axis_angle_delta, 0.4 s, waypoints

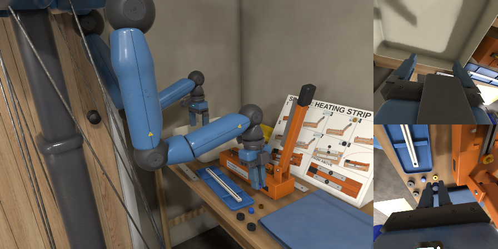R 388 -323 862, -1 -17 -99, 100 -7 0, 17. L 478 134 913, 0 0 -100, 0 -100 0, 94. Base. Camera -167 -843 1347, 48 81 -34, 84 -53 -8

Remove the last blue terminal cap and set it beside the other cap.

right position: -4.5 -4.3 -4.9; rotation: -1.00 -0.07 -0.02 0.4; gripper: 0.0
left position: 0.0 0.0 0.0
base: 0.0 0.0 0.0
